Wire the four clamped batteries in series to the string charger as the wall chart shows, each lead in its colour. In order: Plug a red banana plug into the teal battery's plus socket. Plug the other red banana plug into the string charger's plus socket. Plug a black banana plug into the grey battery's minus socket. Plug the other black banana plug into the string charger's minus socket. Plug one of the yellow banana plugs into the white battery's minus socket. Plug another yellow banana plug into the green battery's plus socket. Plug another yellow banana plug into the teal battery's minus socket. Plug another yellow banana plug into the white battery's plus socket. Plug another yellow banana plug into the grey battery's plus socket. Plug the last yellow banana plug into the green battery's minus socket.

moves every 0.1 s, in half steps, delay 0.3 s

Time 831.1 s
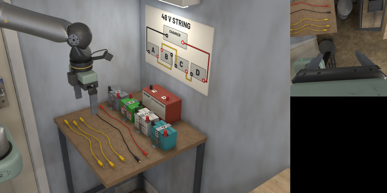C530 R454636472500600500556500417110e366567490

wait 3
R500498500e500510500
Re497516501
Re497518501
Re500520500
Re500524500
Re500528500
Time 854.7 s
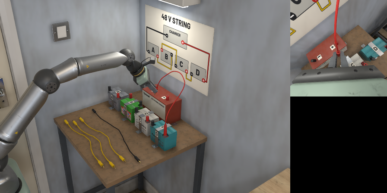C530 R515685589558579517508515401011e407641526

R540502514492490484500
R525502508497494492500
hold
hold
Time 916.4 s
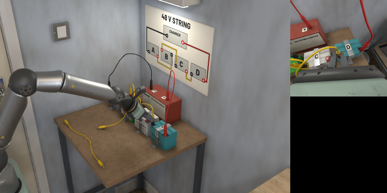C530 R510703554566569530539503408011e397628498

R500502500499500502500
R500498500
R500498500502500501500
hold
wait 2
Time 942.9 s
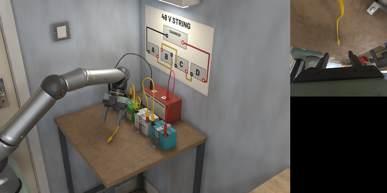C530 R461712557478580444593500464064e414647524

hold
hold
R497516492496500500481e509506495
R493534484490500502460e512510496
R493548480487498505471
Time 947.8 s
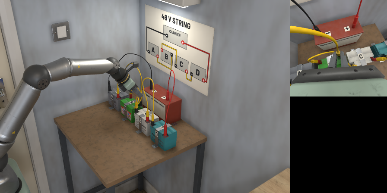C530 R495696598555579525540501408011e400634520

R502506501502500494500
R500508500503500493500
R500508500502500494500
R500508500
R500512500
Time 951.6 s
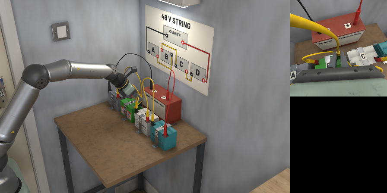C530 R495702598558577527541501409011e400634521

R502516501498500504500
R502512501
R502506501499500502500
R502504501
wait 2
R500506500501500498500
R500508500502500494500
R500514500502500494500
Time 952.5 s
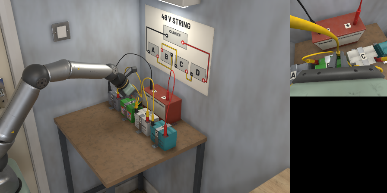C530 R495702598558577527541501409011e399634521

R500518500
R500524500
R502528501
R502534501498500506500e517512501
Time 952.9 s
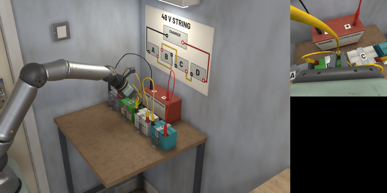C530 R495702598562573528541501409011e397632521

R502538501497500507500
R502540501
hold
R502536501
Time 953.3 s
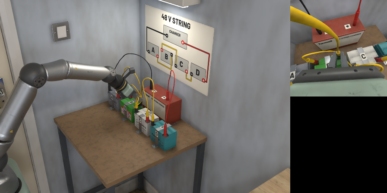C530 R495702598562573529541501409011e397633521

R502532501
R502528501
R502522501
R502518501
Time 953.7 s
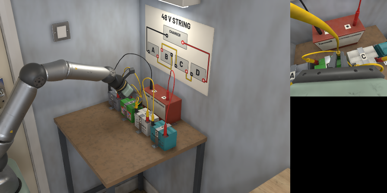C530 R495703598562573529541501409011e397633521

R502512501
R502508501
R500504500
R500502500
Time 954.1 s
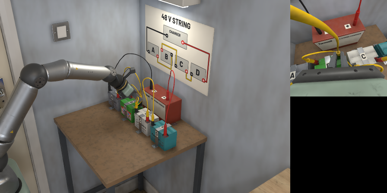C530 R495702598561574528541501409011e398633521

hold
hold
R502506501498500504500
R502508501496500509500
R502514501494500510500
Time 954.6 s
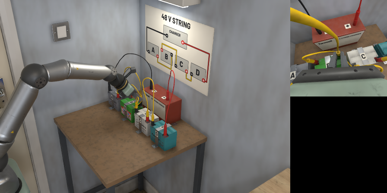C530 R495702598560575528541501409011e398633520

R502518501
R502524501498500506500
R502528501
R502534501
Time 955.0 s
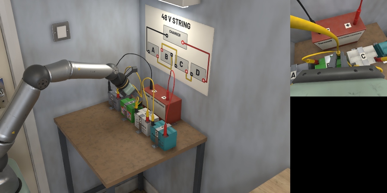C530 R495702598557578526541501409011e400634521

R504538502
R504542502496500509500
R504544502
hold
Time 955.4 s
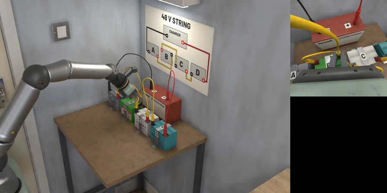C530 R495702598558577527541501409011e400634521

R504540502
R504536502495500507500
R502530501496500505500
R502526501
R502520501498500506500
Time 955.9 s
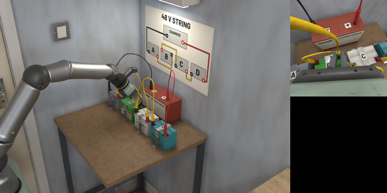C530 R495703598558577527541501409011e400634521

R502514501498500504500
R502510501
R502504501499500502500
R502502501
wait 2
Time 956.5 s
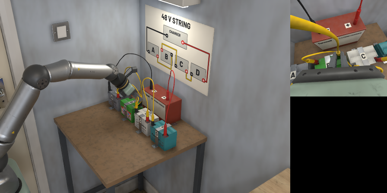C530 R495703598558577527541501409011e400634521

R502488501
R502470501
R502452501
R500442500
R498458499
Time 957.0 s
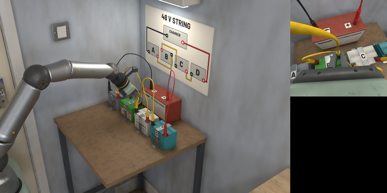C530 R495702598556579526541501409011e400634521

R499470502
R500484500
hold
R500500500
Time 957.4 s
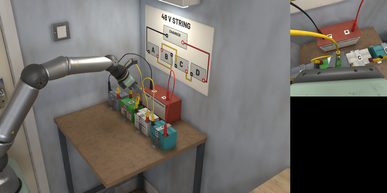C530 R495691598557578526541501409011e399633519

hold
R500502500
R500516500502500496500
R500528500503500493500
R500530500503500493500
R501526498502500494500
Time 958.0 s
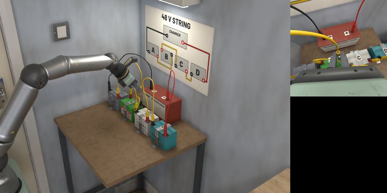C530 R495690598557578526541501409011e398633519

R500516500
hold
hold
hold
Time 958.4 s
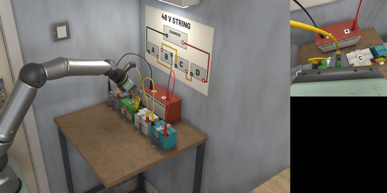C530 R496696598561574528541501409011e397632520

R500502500
R500508500
R500510500
R500510500
R500510500497500501500
R500512500
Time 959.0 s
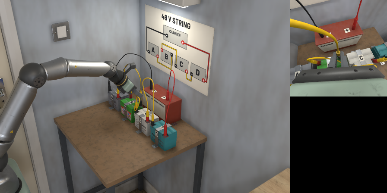C530 R495697598561574528541501409011e397632520

R500510500
R500514500
R500514500
R502516501499500502500
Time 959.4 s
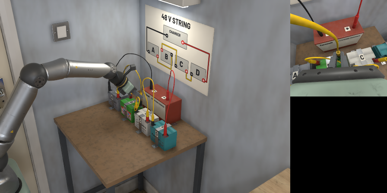C530 R495699598561575527541500409011e397633521

R502516501
R502518501498500504500
R502520501
R502524501e514508497
